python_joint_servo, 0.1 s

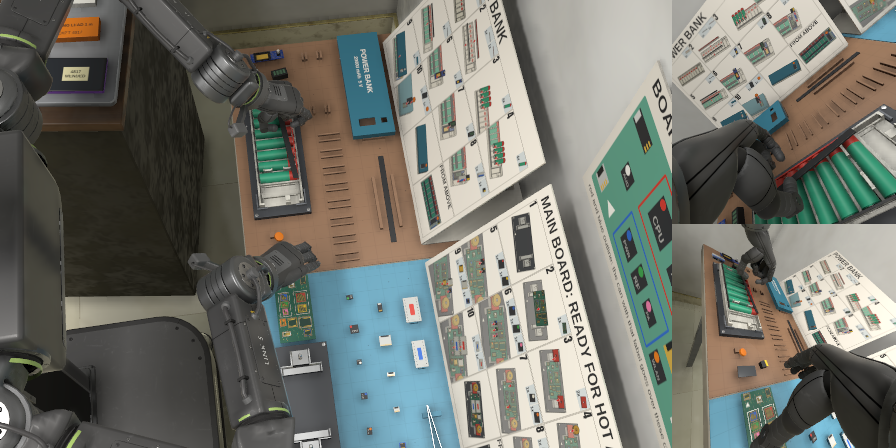R joints 82 29 -102 124 41 -63 68, 412 27 935, 0 0 -100, 76 65 0, 81, tips 13 -10 103, 18 89 104, 3 90 105, -10 90 102, -24 88 86. L joints 91 76 -116 124 39 -54 74, 457 308 907, -4 0 -100, -99 -10 4, 13, tips 14 -20 91, 15 -55 91, 5 -37 63, -8 -34 55, -17 -33 50. Torso joints 749. Base. Camera 417 -417 2140, 7 39 -92, 99 -16 1
right.servo_j([1.438, 0.507, -1.781, 2.161, 0.714, -1.094, 1.182])
right.gripper.move(0.081)
right.move_thumb(0.013, -0.010, 0.103)
right.move_index(0.018, 0.089, 0.104)
right.move_middle(0.003, 0.090, 0.105)
right.move_ring(-0.010, 0.090, 0.102)
right.move_little(-0.024, 0.088, 0.086)
left.servo_j([1.592, 1.321, -2.031, 2.163, 0.686, -0.945, 1.296])
left.gripper.move(0.013)
left.move_thumb(0.014, -0.020, 0.091)
left.move_index(0.015, -0.055, 0.091)
left.move_middle(0.005, -0.037, 0.063)
left.move_ring(-0.008, -0.034, 0.055)
left.move_little(-0.017, -0.033, 0.050)
torso.move(0.749)
base.move(0.000, 0.000, 0.000)

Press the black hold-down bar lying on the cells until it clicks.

right.move_ring(-0.011, 0.090, 0.102)
left.servo_j([1.582, 1.316, -2.033, 2.157, 0.674, -0.939, 1.306])
left.gripper.move(0.010)
left.move_thumb(0.014, -0.023, 0.091)
left.move_index(0.015, -0.054, 0.091)
left.move_ring(-0.009, -0.034, 0.055)
left.move_little(-0.018, -0.033, 0.050)
base.move(0.000, 0.000, -0.001)
